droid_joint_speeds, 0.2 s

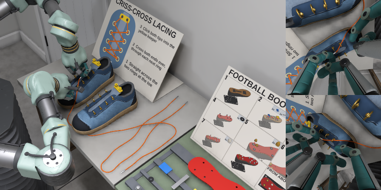R joints 84 30 -78 131 -142 77 51, 442 48 108, 37 64 -68, -70 -29 -65, 18, tips 0 24 114, 11 6 147, -12 7 147. L joints 114 20 -102 101 -113 110 -103, 489 85 127, 12 15 -98, -81 -55 -18, 13, tips 0 -28 102, 5 -5 145, -4 -6 145. Torso joints 202. Base. Camera 460 -954 1000, 18 69 -70, 97 -26 0

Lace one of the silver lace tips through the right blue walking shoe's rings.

[0.47, -0.35, -0.15, -0.28, 0.23, 0.42, -0.19, 0.88, 0.000, 0.000, 0.000, 0.000, 0.000, 0.000, 0.000, 0.000, 0.000, -0.27, 0.39, 0.33, -0.06, 0.36, -0.26, -0.27, 0.88, 0.000, 0.000, 0.000, 0.000, 0.000, 0.000, 0.000, 0.000, 0.000, 0.000, 0.000, 0.000, 0.00]
